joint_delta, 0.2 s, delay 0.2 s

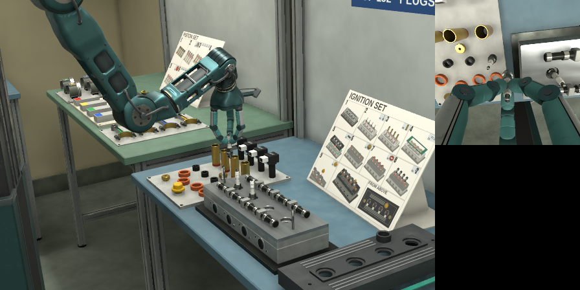R joints -21 20 95 30 -87 136, 482 210 172, 0 1 -100, -33 -94 -1, 4, tips 0 -10 152, 9 5 152, -10 6 152. Torso joints 845. Base. Camera 180 -1392 715, 16 93 -33, 98 -18 -6

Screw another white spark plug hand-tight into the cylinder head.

R662524475585375315496t500512493i484491489m517490489
